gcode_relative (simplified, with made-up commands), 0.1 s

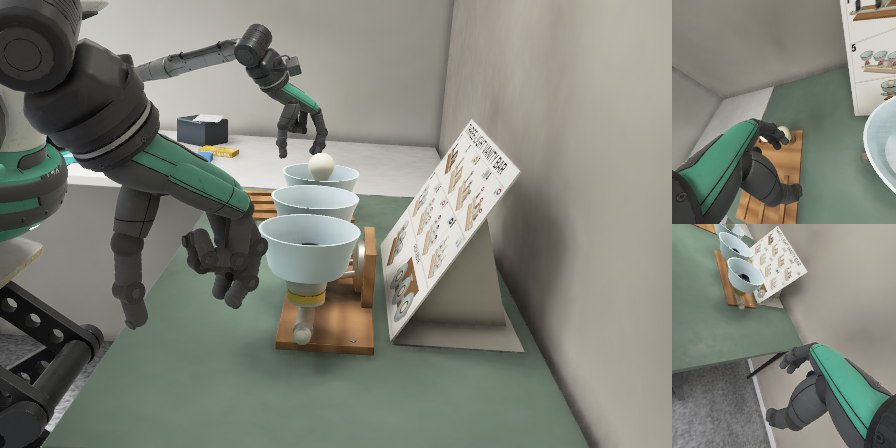R 424 -441 233, 1 -1 -100, 74 67 0, 62, tips 14 8 124, 23 85 125, 6 85 126, -10 40 66, -22 39 60. L 456 445 163, -1 -1 -100, -77 -64 1, 61, tips 15 -9 124, 24 -85 126, 6 -85 125, -10 -40 66, -21 -39 60. Base. Camera 534 -945 457, 0 95 -30, 100 2 6

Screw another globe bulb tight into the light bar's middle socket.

T1 G91 G1 X0.0 Y0.0 Z0.0 A0.0 B0.0 C0.0 S61.8
T2 G91 G1 X8.6 Y20.6 Z-4.8 A0.0 B0.1 C-1.0 S61.5
